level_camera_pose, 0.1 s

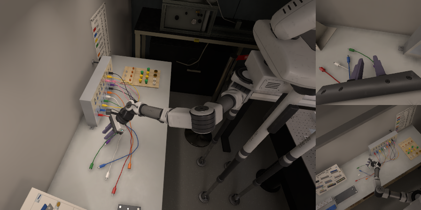R -202 850 540, -64 71 -30, -41 1 91, 29. Base. Camera 1760, 6 74 67, 100 -9 0
R449712385436571470459501591029 B500500500

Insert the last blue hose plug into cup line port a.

R449716372437571467454501589029
